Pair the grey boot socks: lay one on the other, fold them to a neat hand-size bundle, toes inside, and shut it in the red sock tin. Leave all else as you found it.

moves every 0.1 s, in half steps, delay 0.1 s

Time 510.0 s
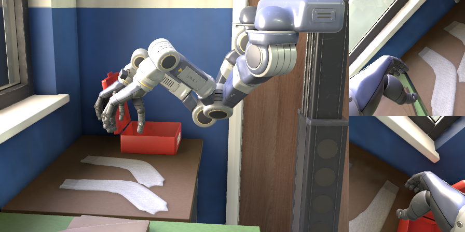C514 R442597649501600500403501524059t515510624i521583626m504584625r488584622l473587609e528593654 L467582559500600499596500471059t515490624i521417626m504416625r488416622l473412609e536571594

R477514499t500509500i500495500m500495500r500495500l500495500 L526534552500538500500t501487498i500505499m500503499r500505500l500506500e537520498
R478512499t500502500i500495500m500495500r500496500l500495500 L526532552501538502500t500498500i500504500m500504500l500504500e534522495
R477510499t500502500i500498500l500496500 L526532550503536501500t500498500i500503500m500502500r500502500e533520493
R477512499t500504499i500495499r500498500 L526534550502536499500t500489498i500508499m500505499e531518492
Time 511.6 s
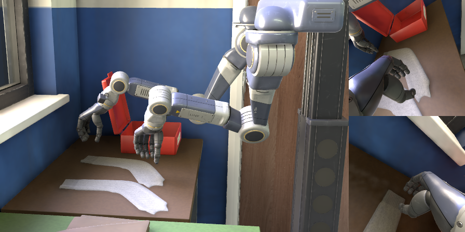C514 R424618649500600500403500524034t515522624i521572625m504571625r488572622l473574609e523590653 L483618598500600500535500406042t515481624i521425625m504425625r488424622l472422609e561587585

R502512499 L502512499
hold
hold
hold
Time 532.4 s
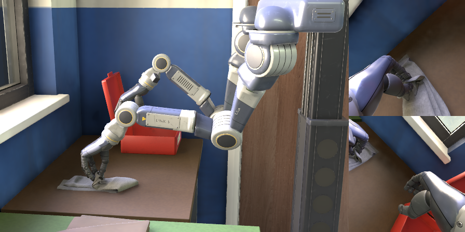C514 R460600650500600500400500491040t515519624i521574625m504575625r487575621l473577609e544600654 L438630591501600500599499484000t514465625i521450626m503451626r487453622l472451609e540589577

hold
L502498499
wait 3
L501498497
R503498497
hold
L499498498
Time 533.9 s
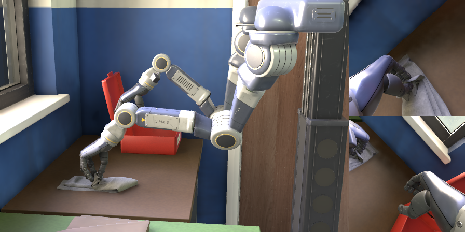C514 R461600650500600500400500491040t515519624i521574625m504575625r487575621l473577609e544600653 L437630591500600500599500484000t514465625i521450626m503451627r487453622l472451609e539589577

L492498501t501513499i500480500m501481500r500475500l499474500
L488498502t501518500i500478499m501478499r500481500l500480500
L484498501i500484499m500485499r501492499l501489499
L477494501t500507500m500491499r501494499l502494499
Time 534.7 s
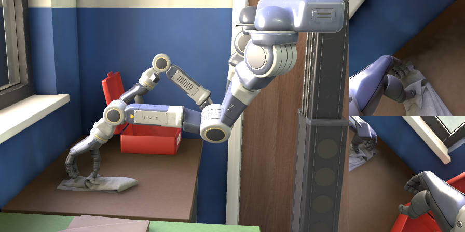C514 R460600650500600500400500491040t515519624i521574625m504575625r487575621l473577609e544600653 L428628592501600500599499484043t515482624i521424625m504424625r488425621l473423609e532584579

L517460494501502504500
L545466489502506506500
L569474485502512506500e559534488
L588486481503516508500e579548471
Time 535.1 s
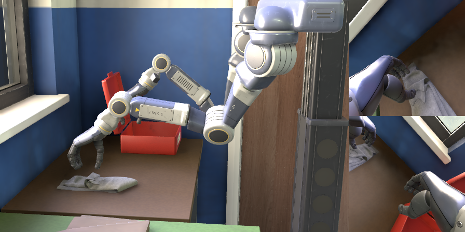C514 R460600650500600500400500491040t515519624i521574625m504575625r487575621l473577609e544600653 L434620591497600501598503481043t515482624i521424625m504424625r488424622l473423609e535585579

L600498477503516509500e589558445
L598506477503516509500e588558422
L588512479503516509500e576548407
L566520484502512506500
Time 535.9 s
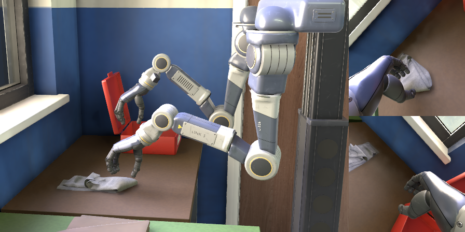C514 R461600650500600500400500491040t515519624i521574625m504575625r487575621l473577609e544600654 L462625585487599505592514464043t515482624i521424625m504424625r488424622l473423609e562603552

hold
hold
hold
L502510499500498500500
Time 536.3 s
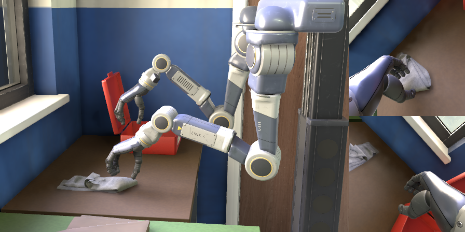C514 R461600650500600500400500491040t515519624i521574625m504575625r487575621l473577609e544600653 L462626585487599505592514465043t515482624i521424625m504424625r488424622l473423609e562603551

L500522500500496500500
L501532502500494500500
L501536502500494500500
L502530499
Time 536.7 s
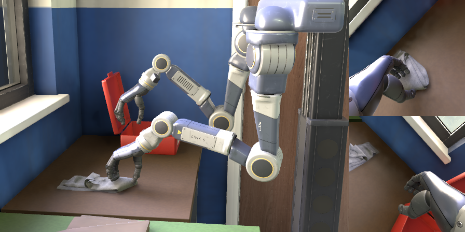C514 R461600650500600500400500491040t515519624i521574625m504575625r487575621l473577609e544600653 L461631586487599505594514468043t515482624i521424625m504424625r488424622l473423609e563603549

L502518499
L502510499
hold
hold
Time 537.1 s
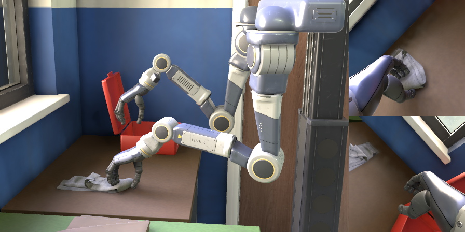C514 R461600650500600500400500491040t515519624i521574625m504575625r487575621l473577609e544600653 L461634586487599505594514468043t515482624i521424625m504424625r488424622l473423609e563603548

hold
Lt500495500i500504500m500504500r500505500l500504500
L499506498
L497506499i500504500m500504500r500505500l500504500
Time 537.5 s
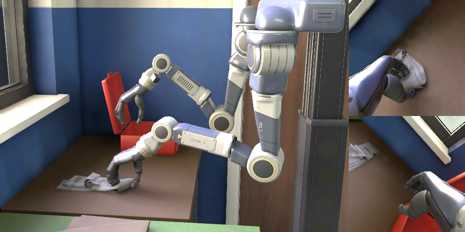C514 R461600650500600500400500491040t515519624i521574625m504575625r487575621l473577609e544600653 L461634586487599505594514468041t515482624i521426625m504426625r488427622l473425609e563603548

L496504501499500498500t500495500i500504500m500504500r500505500l500504500
L496504501i500505500m500504500r500505500l500505500
L496504499499500498500t500496500m500504500r500505500l500505500
L497502499t500495500i500504500m500504501r500505500l500505500
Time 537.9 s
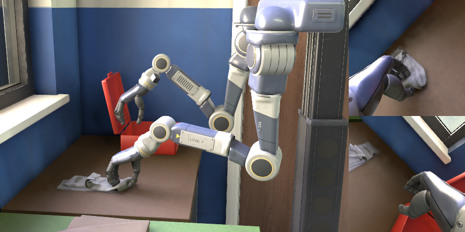C514 R460600650500600500400500491040t515519624i521574625m504575625r487575621l473577609e544600653 L460634586488599504594513468031t515477624i521431625m504431625r488433622l472430609e563603550

L498502501499500496500t500495500i500505500m500504501r500505500l500505500
L498504501t500495500m500504500r500505500l500505500
L496504499499500496500t500495500i500505500m500505500r500505500l500505500
L496504499499500496500t500495500i500505500m500505500r500505500l500506500
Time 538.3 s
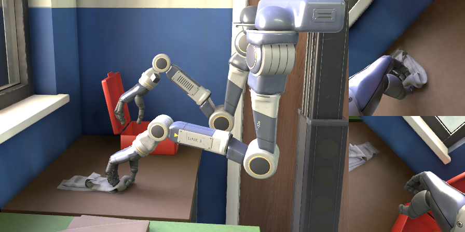C514 R461600650500600500400500491040t515519624i521574625m504575625r487575621l473577609e544600653 L459634587489599504594511468021t515472625i521436625m504436625r488439622l472437609e562602553

L498504501499500496500t500495500i500505500m500504500r500505500l500506500
L498504501t499494500i500505500m500505500r500506500l500506500
L496504499499500496500t499493499i500506500m500505500r500506500l500506500
L497504499t500493499i500506500m500505500r500506500l500506500
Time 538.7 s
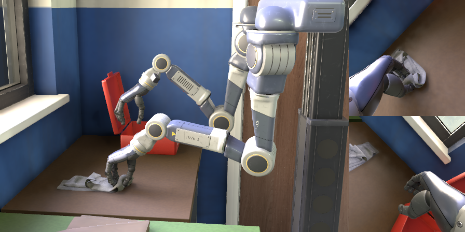C514 R461600650500600500400500491040t515519624i521574625m504575625r487575621l473577609e544600653 L458633587491600504594510468012t515468625i521441626m504441625r487446622l472444610e560601556

L497504499497500497500t500492499i500506499m500505500r500506499l501506500
Lt500497499i500507499m500505500
L499504498499500496500i500507499m500506500
L497498499499498496500i500507499m500506500
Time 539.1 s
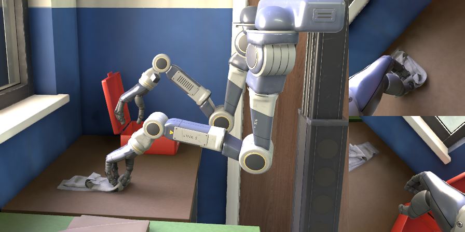C514 R461600650500600500400500491040t515519624i521574625m504575625r487575621l473577609e544600653 L457633587492600503595508468007t516468626i521446626m504445626r487452622l473451610e559601559

L495490497499496496500t500494499m500502499r500501500
L493476498498492494500t500488497i499505498m501503498e486486539
L487462498498488494500t501481495i499507497m501504497
L480456503499484492500t502478493i499509496m500505497
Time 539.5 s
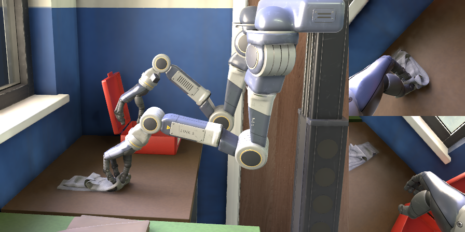C514 R460600650500600500400500491040t515519624i521574625m504575625r487575621l473577609e544600653 L455630587496600501596504473005t515469626i521450625m504447626r487453622l473451610e557599564

L472456503498484494500m500505498
L464460506499484496500t502478493
L458466506499484498500i498508497
L453474505500486500500
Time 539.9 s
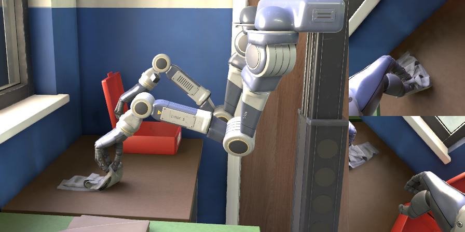C514 R461600650500600500400500491040t515519624i521574625m504575625r487575621l473577609e544600653 L448621588500600500599500485004t515468626i522451625m504448626r487453622l473451610e549593575

L453484505500486500500m500505498
L451494504500486500500
L450502502501486502500
L454512501501486502500
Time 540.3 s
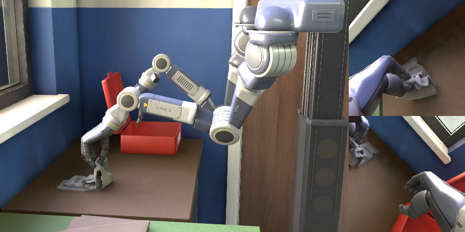C514 R461600650500600500400500491040t515519624i521574625m504575625r487575621l473577609e544600653 L437619590501600500600499495004t514468626i521450626m503448626r487453622l473451610e539586581

L458518500501488502500e465476510
L460522501499488503500
L466524499498490501500
L472524499500492500500
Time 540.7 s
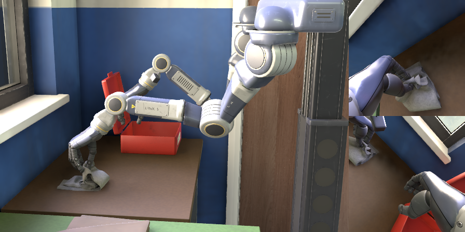C514 R461600650500600500400500491040t515519624i521574625m504575625r487575621l473577609e544600653 L427623590500600500600500505004t514468625i521450626m503448626r487453622l473451610e532581583

L477520499501494502500
L485514499501496502500
L493508498501496502500
hold
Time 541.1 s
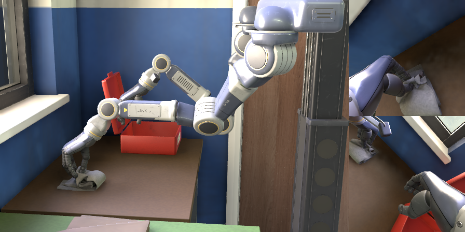C514 R460600650500600500400500491040t515519624i521574625m504575625r487575621l473577609e544600653 L423627590500600500600500509004t514467625i521450626m503448626r487453622l473451610e527579582

L501500497
hold
hold
Rt500492500i500508500m500508500r500509500l500508500 L501500497t503481495i500507498m501503498r500498500l499497500
Rt500489500i500511500m500511500r500511500 L499500498t502494498i500492502m501492500r500493500l496488501
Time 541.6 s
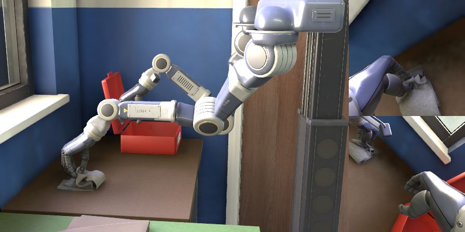C514 R461600650500600500400500491041t515519624i521575625m504575625r487575621l473578609e544600653 L422628590500600500600500509004t514467625i521450626m503448626r487453622l473451610e527579581

L497500499t501509499i500481500m500481499r500476501l497478501
Rl500503500 L495500497t501517499i499479499m500485499r499475501l501475499
L491500499t500518499i500483498m500488499r501483500l503485499
Rl500502500 L489500499t500509500i500491499m500492500r501492499l502492499
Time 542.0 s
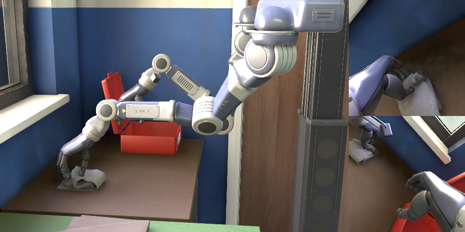C514 R461600650500600500400500491062t515508624i521585625m504585625r487585621l472586609e544600653 L421628590500600500600500509032t515477624i521430626m504431625r487429623l471427610e526579581

L483500499t500502500i500497500m500495500
L477498499
L470496499
L463496498
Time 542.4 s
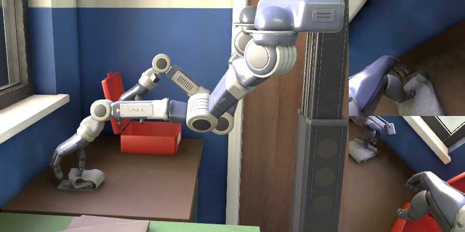C514 R461600650500600500400500491062t515508624i521585625m504585625r487586621l472588609e544600653 L416628590500600500600500509043t515482624i521424626m504425625r488424622l472422609e521576580

L466488499
L476476498
R500500494 L492460494
R497500486501500502500 L508452487500502500500
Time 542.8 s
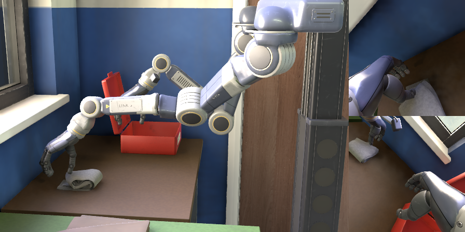C514 R460600650500600500400500491062t515508624i521585625m504585625r487586621l472588609e544600653 L410625590500600500600500509043t515482624i521424626m504425625r488424622l472422609e514571578

R490504472501502504500 L524452471500504500500
R481510456500504506500 L536458452500506500500e528516514
R471516438501504508500 L548466431502510499500e535524509
R464518426501506508500 L559472419502510499500
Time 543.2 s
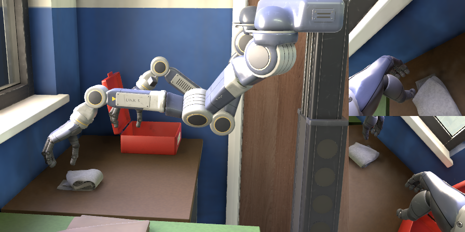C514 R457602643497600500400497493062t515508624i521585625m504585625r487586621l472588609e544600652 L415615582499600500600501506043t515482624i521424626m504425625r488424622l472422609e518573581

R462520420499506511500 L563476411499510498500
R462518418499506511500 L563478411499512498500
R464520417499506511500 L563478411499512498500
R462520420500506513500 L563478411500512500500
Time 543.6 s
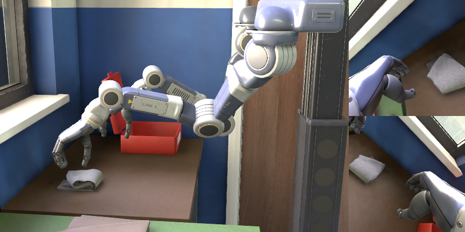C514 R448607625490600500400490498062t515508624i521585625m504585625r487586621l472588609e542600649 L429610564499600500600501497042t515482624i521424626m504425625r488424622l472422609e526580580

R462520420500506513500 L565478411499512498500e506520479
R462520420499508511500 L565478411499512498500e499514477
R462520420499508511500 L564478413501512497500e491512473
R463520422499506511500 L560478414501510497500e484508472
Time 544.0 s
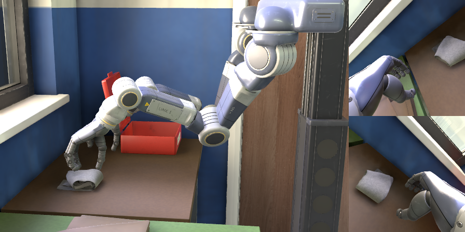C514 R439612608482598501402482503062t515508624i521585625m504585625r487586621l472588609e536598645 L442605545499600500599501488042t515482624i521424626m504425625r488424622l472422609e528585575

R471524427501504508500 L553482425499510498500e483506474
R480530435501504508500 L543486441500508500500e482502477
R490534451 L529490461
R499532465499502503500 L518492479499502498500
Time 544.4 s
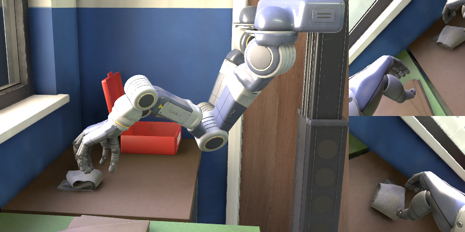C514 R433618592477597502403477506062t515508624i521585625m504585625r487586621l472588609e530595639 L453601530499600500598501482042t515482624i521424626m504425625r488424622l472422609e526587569

R503524478 L510496492499502498500
R504516488
R504508494
hold
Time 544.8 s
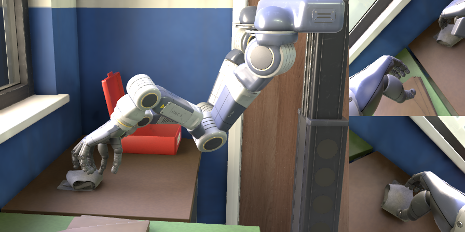C514 R433623588476597502403476507062t515508624i521585625m504585625r487586621l472588609e529594637 L454601528500600500598500481042t515482624i521424626m504425625r488424622l472422609e525587568

hold
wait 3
R501498504
L501498502
hold
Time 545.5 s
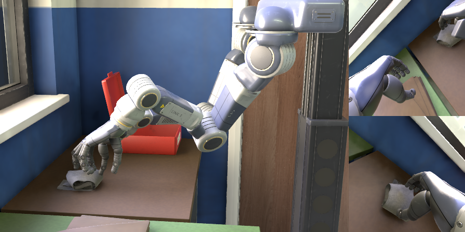C514 R433623588476597502403476507062t515508624i521585625m504585625r487586621l472588609e529595637 L454601528500600500598500481042t515482624i521424626m504425625r488424622l472422609e525587568

hold
hold
R503506503
R506516506
R510526509
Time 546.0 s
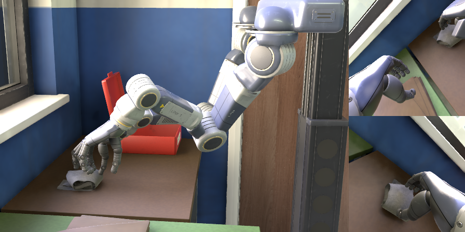C514 R433623588476597502403476507062t515508624i521585625m504585625r487586621l472588609e530595637 L454601529500600500598500481042t515482624i521424626m504425625r488424622l472422609e525587568

R509530508
R508530506
R505524503
R503518501
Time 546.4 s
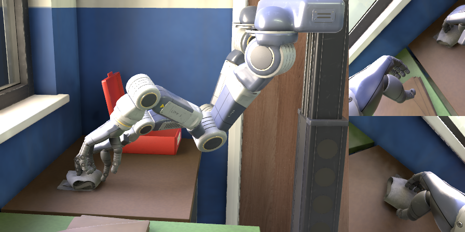C514 R435630590476597502403476507062t515508624i521585625m504585625r487586621l472588609e533596638 L454601529500600500598500481042t515482624i521424626m504425625r488424622l472422609e525587568

R503512501
R503506501
hold
L503500501
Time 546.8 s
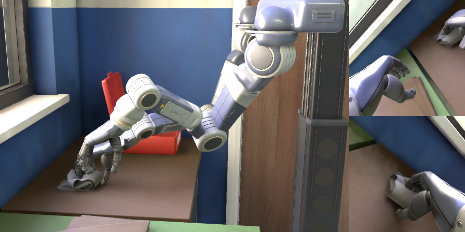C514 R435633590476597502403476507062t515508624i521585625m504586625r487586621l472588609e533597638 L454601529500600500598500481042t515482624i521424626m504425625r488424622l472422609e525587568

hold
Rt500504500i500495500m500496500r500496500l500496500
Rt500505500m500495500r500495500l500495500
R500500500t500505500i500495500m500495500r500495500
R500500500t500505500i500495500m500495500r500495500l500496500
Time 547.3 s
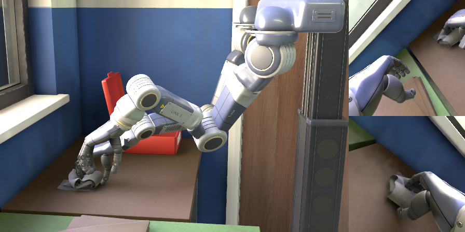C514 R435633590476597502403476507055t515512624i521582625m504582625r487582621l473583609e533597638 L454601529500600500598500481042t515482624i521424626m504425625r488424622l472422609e525587568

R500500500t500504500i500495500m500495500r500495500l500496500
R498500501499500498500t500504500i500495500m500495500r500495500l500496500
Rt500504500i500495500m500495500r500495500l500496500
R498500501501500496500t500504500i501495500m500495500r500495500l500496500
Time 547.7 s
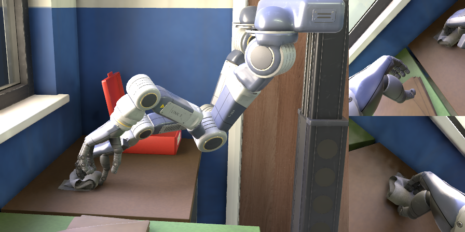C514 R434633590477597501403477507046t515516624i520577625m504577626r487575621l472578609e533596638 L454601529500600500598500481042t515482624i521424626m504425625r488424622l472422609e525587568

R498500501t500504500i501495500m500494500r500495500l500496500
R498500501t500504500i500495500m500494500r500495500l500496500
R498500501499500498500t500504500i500495500m500494500r500495500l500496500
R499500503499500496500t500505500i500495500m500494500r500495500l500495500
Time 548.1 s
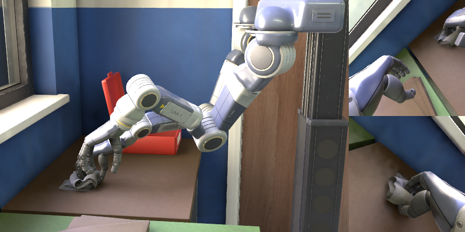C514 R433633590479598502403478507036t515520624i521572625m504572626r487569621l472573609e531596638 L454601529500600500598500481042t515482624i521424626m504425625r488424622l472422609e525587568

R499500503t500505500i500495500m500494499r500495500l500495500
R498500501499500498500t500505500i500494500m500493499r500495500l500495500
R498502501499500496500t500506500i500494500r500495500l500495500
R498502501t500506500i500493500m500494500r500495500l500495500
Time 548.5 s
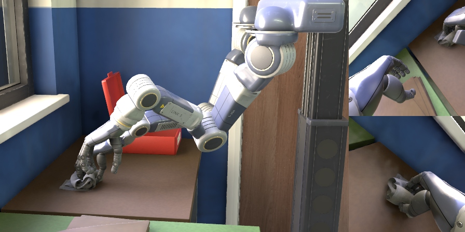C514 R432632590480598501402480507028t515524625i521567626m504567626r487563621l472567609e530595637 L454601529500600500598500481042t515482624i521424626m504425625r488424622l472422609e525587568

R499502503501500497500t500507499i500492499m500494499r500495500l500494500
R498502501501500496500t500503499i500491499m500494499r500495500l500494500
Ri500491499m500493499r500495500l500494500
R500504500i500497499r500494500l500494500
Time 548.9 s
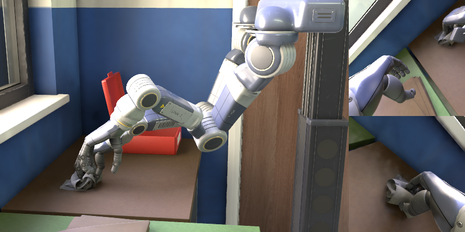C514 R431632590483598501402483507022t515525625i521562626m504562626r487557622l472559609e528594637 L454601529500600500598500481042t515482624i521424626m504425625r488424622l472422609e525587568

R501504502499500498500m500494500r500494500l501494500
R501504502m500493499r500494500l501494500
R501502502t500506499i500496499m500498499r501500499l500499500
R498496501t501512498i499493499m500497498l500502500
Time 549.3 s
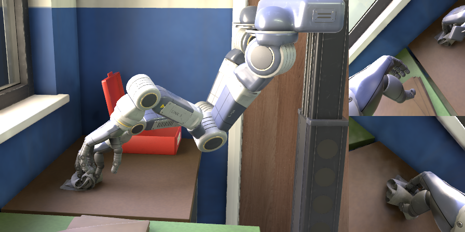C514 R431632590483599501402483507021t515524625i521561626m504559627r487551623l473552610e528594637 L454601529500600500598500481042t515482624i521424626m504425625r488424622l472422609e525587568

R496484501500502500500t501517496i499490497m500496497
R494466502501502504500t501518496i499490497m500495498r500499500
R491448503501500508500t501516496m500495498
R490436508499500511500i500491497l500499500
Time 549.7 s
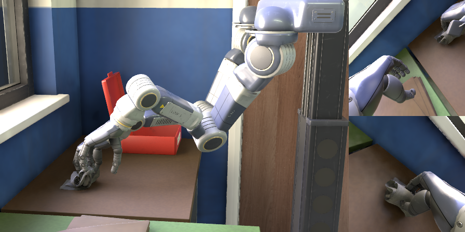C514 R430627590482598502402482508013t515530624i521559626m504558625r488554622l472555610e527593636 L454601529500600500598500481042t515482624i521424626m504425625r488424622l472422609e525587568

R496432514501500510500i500490497m500495498r500497499
R511434528501500510500t501514496e507504521
R525438544501500510500
R541440558501500510500t501515496m500495498l500499500
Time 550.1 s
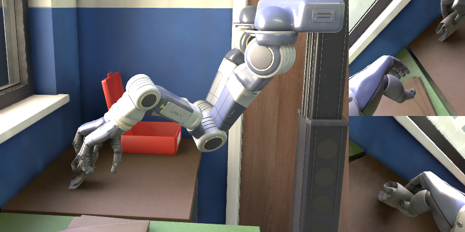C514 R430613595474597502404474507012t515530624i521559626m504557625r487554622l472554610e527593639 L454601529500600500598500481042t515482624i521424626m504425625r488424622l472422609e525587568

R550442567501500510500i499490497
R556442572501500510500r500497499
R556444572501500510500i499489496m501494498
R556444572501500510500t501515496l500499500
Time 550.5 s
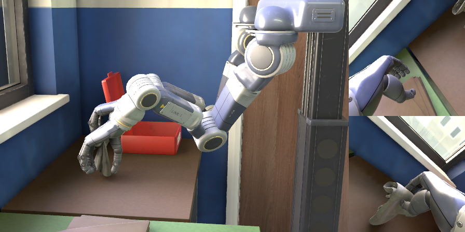C514 R440600610467594502406467507012t515531624i521559626m503557625r487553622l472553610e538598645 L454601529500600500598500481042t515482624i521424626m504425625r488424622l472422609e525587568

R556444572501500510500r501497499
R554446573501500510500
R551450576501500510500
R545460582501502510500
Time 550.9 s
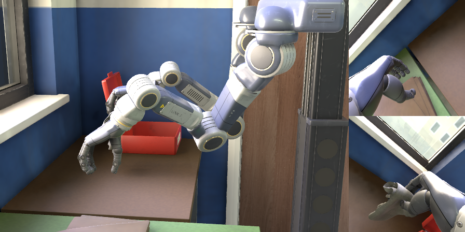C514 R451588626459591503409459507012t515530624i521558626m504557626r487553622l472552610e550602647 L454601529500600500598500481042t515482624i521424626m504425625r488424622l472422609e525587568

R536472587502502512500r500497499
R528486594502500512500t501516496
R523494600500500513500
R521498605500502513500r501497499
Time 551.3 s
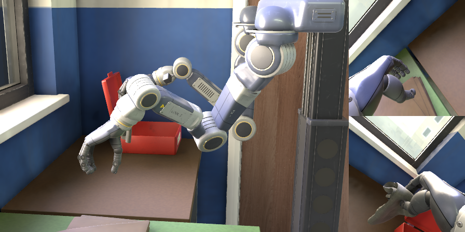C514 R458583645452587504413451506012t515530624i521558626m504557626r487553623l472552610e561604646 L454601529500600500598500481042t515482624i521424626m504425625r488424622l472422609e525587568

R519500606502502512500t501516495i500489496
R518500604502502512500l500499500
R520500603502502512500
R520500603501502510500r500496499
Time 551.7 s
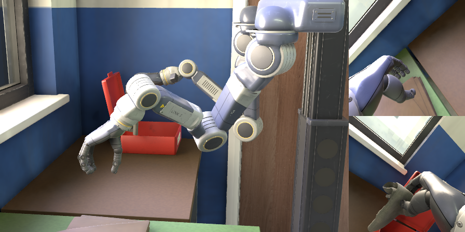C514 R461583668444583505418444507011t515531624i521558626m504557626r487553623l472551610e566604643 L454601529500600500598500481042t515482624i521424626m504425625r488424622l472422609e525587568

R517500602502502512500
R516500592502502512500
R515498577501500508500
R512498553500500506500
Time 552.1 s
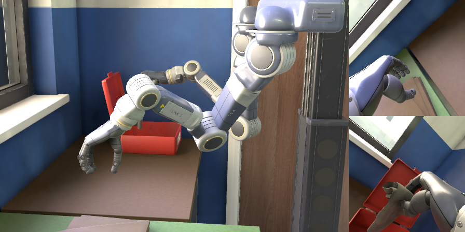C514 R464583690438578506422438508011t515531624i521558626m504557626r486552623l472551610e563604644 L454601529500600500598500481042t515482624i521424626m504425625r488424622l472422609e525587568

R507498533
R505498515501502502500m500494498
hold
hold
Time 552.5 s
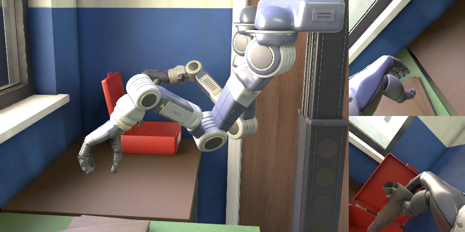C514 R465583697436577506424436508011t515531624i521558626m504557626r486552623l472551610e561604647 L454601529500600500598500481042t515482624i521424626m504425625r488424622l472422609e525587568

hold
hold
R501500497
R501500496
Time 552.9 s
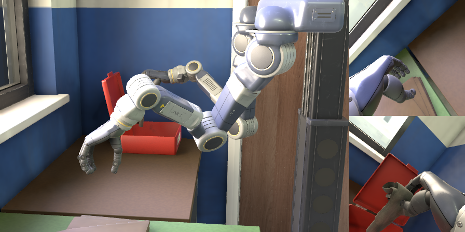C514 R465583696436577507424436508011t515531624i521558626m504556626r486552623l472551610e561604647 L454601529500600500598500481042t515482624i521424626m504425625r488424622l472422609e525587568

hold
hold
hold
hold
